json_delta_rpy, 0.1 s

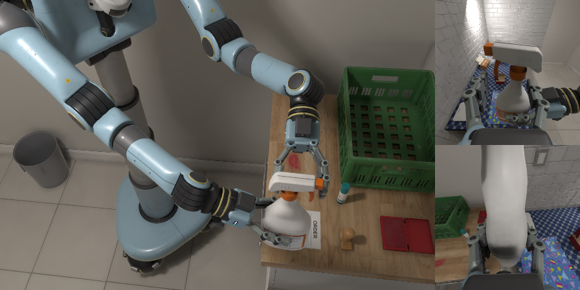R 779 31 373, 69 60 -41, 66 -76 0, 55. L 777 47 507, 68 -69 -25, -72 -69 -3, 74. Camera 1039 -306 1243, -50 33 -80, 61 79 -5

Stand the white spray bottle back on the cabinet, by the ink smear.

{"right": {"grip": 0.44}, "left": {"position": {"x": -8.5, "y": -5.7, "z": 2.9}, "rotation": {"roll": 0.4, "pitch": -0.3, "yaw": 1.6}}}
